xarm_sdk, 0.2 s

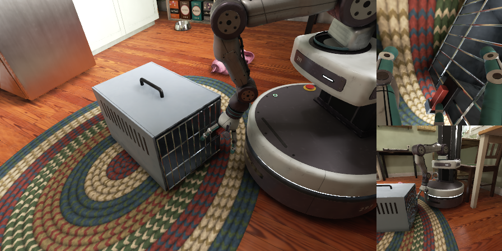R 353 -93 173, 34 -11 -93, 44 -86 27, 119, tips 0 -69 123, 59 34 123, -69 40 118. Camera 572 483 775, -14 -75 -65, -97 24 -8
arm.set_servo_cartesian([352.9, -93.1, 172.6, 164.1, -14.1, 31.2])
arm.set_gripper_position(850)
arm.move_thumb(0.0, -68.8, 123.1)
arm.move_index(59.2, 34.2, 123.3)
arm.move_middle(-69.2, 39.9, 117.8)

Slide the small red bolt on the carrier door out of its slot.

arm.set_servo_cartesian([357.6, -93.0, 172.6, 163.9, -14.2, 31.6])
arm.set_gripper_position(829)
arm.move_thumb(0.0, -68.5, 123.2)
arm.move_middle(-22.5, 13.1, 127.6)
